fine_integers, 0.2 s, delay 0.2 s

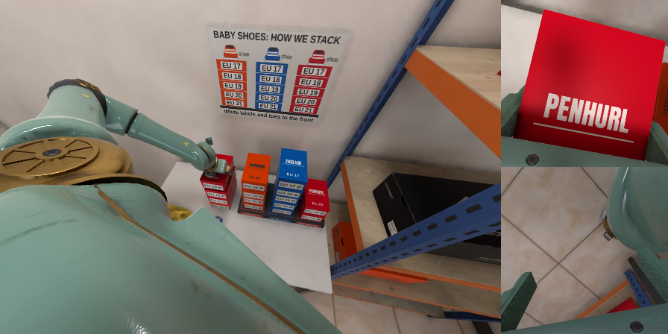R 26 -310 561, 0 0 -100, 1 100 0, 110. L 339 452 931, 38 21 -90, 50 -86 1, 98. Base. Head 41 50. Camera 86 51 1507, 48 42 -77, 65 -76 0
2614,-30988,56085,200,31403,78,11000,33853,45176,93109,-28624,-7764,-6524,9803,0,0,0,7140,8797

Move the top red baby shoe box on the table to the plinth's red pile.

2599,-31003,56084,200,31402,79,11000,33869,45199,95377,-28612,-7762,-6542,9443,1,-1,-1,7131,8798
